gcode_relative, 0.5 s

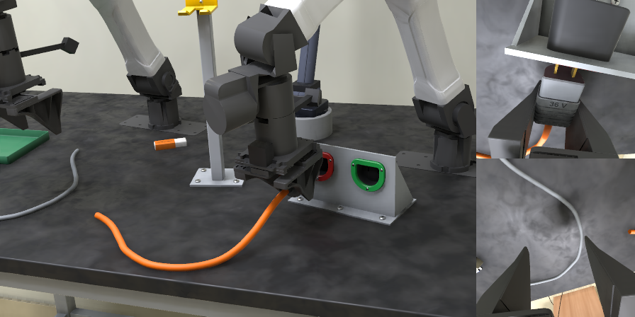R 399 -295 115, -4 2 -100, 1 100 2, 75. L 326 147 41, -8 0 -100, 8 100 -1, 37. Camera 1215 615 503, -78 -50 -37, -51 86 -7

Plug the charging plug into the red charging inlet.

T1 G91 G1 X0.0 Y0.1 Z0.0
T2 G91 G1 X-11.7 Y3.0 Z2.7 A0.5 B1.0 C0.2 S27.3
